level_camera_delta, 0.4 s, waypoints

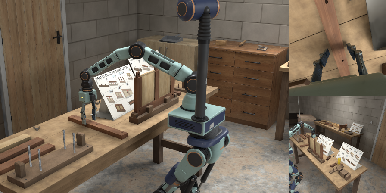R -339 860 2141, 1 100 0, 62 0 78, 72. Base. Camera 905, 0 32 95, 100 0 0

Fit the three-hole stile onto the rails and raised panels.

R500507501500500500500 B500500500
